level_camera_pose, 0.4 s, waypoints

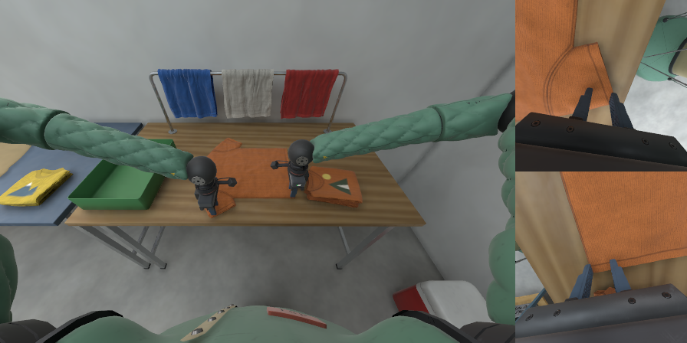R 145 579 438, 0 100 0, -1 0 100, 32. L -167 579 355, 0 100 0, 0 0 -100, 32. Base. Head 0 46. Camera 604, 0 73 69, 100 0 0
R536645360500600500499500600032 L458645339500600500500500400032 B500500500 E500500

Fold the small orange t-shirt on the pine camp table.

R536645360499600500499500600032
